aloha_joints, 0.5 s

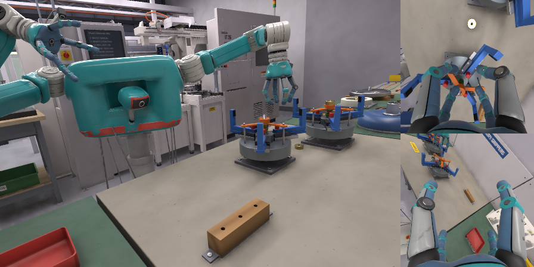R joints 65 41 -8 133 82 -87 127, 368 -80 399, 40 79 -46, 85 -51 -15, 126, tips 0 -73 123, 72 0 123, 0 72 123, -72 0 123. L joints 77 114 -76 114 -75 83 98, 336 524 205, 5 4 -100, 17 98 5, 47, tips 0 31 123, 31 0 123, 0 -30 123, -31 0 123. Torso joints 454. Base. Camera 1042 111 330, -95 17 -27, 20 98 -9
[1.346, 1.982, -1.319, 1.986, -1.307, 1.441, 1.705, 0.38, 0.000, 0.031, 0.123, 0.031, 0.000, 0.123, 0.000, -0.030, 0.123, -0.031, 0.000, 0.123, 1.129, 0.711, -0.138, 2.323, 1.438, -1.516, 2.217, 1.00, 0.000, -0.073, 0.123, 0.072, 0.000, 0.123, 0.000, 0.072, 0.123, -0.072, 0.000, 0.123, 0.454, 0.000, 0.000, 0.000]

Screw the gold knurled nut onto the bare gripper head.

[1.299, 2.041, -1.332, 1.894, -1.273, 1.439, 1.909, 0.38, 0.000, 0.030, 0.123, 0.031, 0.000, 0.123, 0.000, -0.030, 0.123, -0.031, 0.000, 0.123, 1.129, 0.711, -0.138, 2.323, 1.438, -1.516, 2.217, 1.00, 0.000, -0.073, 0.123, 0.072, 0.000, 0.123, 0.000, 0.072, 0.123, -0.072, 0.000, 0.123, 0.454, 0.000, 0.000, 0.000]
